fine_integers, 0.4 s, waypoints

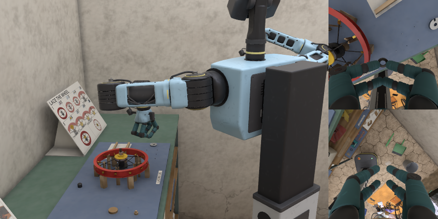R 332 -341 333, 0 0 -100, 0 -100 0, 13, tips 19 -14 131, 19 15 131, -19 15 131, -19 -14 131. L 467 166 126, -5 -3 -100, 32 -95 1, 9, tips 19 12 109, 19 -13 109, -19 -7 108, -19 5 108. Base. Camera -688 904 683, 77 -56 -30, -59 -81 -2
33216,-34061,33294,-31382,-76,41,1276,1904,-1443,13072,1857,1453,13100,-1857,1466,13057,-1857,-1399,13065,46727,16567,12618,30797,5059,-864,898,1869,1191,10865,1857,-1327,10874,-1857,-728,10816,-1857,468,10847,0,0,0

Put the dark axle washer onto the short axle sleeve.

33209,-34017,33315,-31407,-81,23,1272,1912,-1372,13076,1857,1408,13098,-1857,1384,13048,-1857,-1399,13061,42387,28561,14977,30872,5064,-1083,0,1872,900,10692,1857,-846,10590,-1857,-430,10566,-1857,164,10584,-1,-2,2
